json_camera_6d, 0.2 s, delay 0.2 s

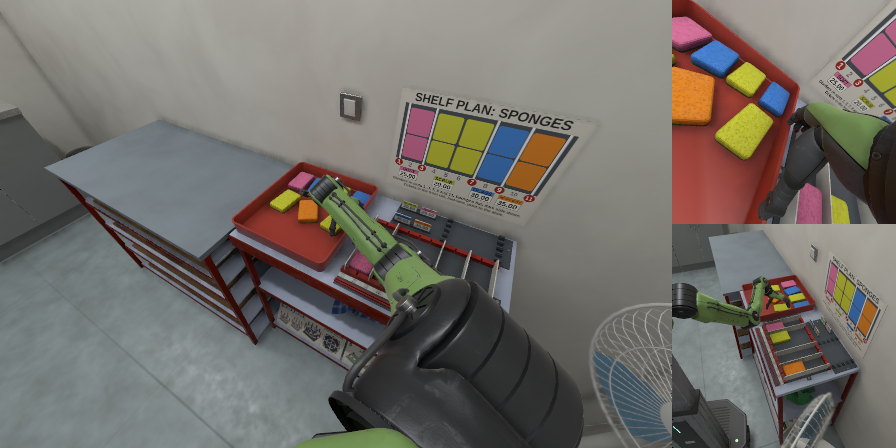R 27 -7 887, 3 73 68, 56 -58 60, 96, tips 15 -22 118, 21 115 119, 4 116 120, -12 116 117. Base. Head -49 46. Camera 716, 0 -70 -72
{"arm": {"position": [0.027, -0.007, 0.887], "rotation": [-0.827, -0.359, 0.432, 0.561, -0.576, 0.595], "gripper": 0.096, "thumb": [0.015, -0.022, 0.118], "index": [0.021, 0.115, 0.119], "middle": [0.004, 0.116, 0.120], "ring": [-0.012, 0.116, 0.117]}, "base": [0.000, 0.000, 0.000], "head": [-0.851, 0.798]}

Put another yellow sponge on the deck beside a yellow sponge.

{"arm": {"position": [0.026, -0.007, 0.888], "rotation": [-0.827, -0.358, 0.433, 0.561, -0.575, 0.596], "gripper": 0.096, "thumb": [0.015, -0.022, 0.118], "index": [0.021, 0.115, 0.119], "middle": [0.004, 0.116, 0.120], "ring": [-0.012, 0.116, 0.116]}, "base": [0.100, -0.002, -0.043], "head": [-0.850, 0.798]}
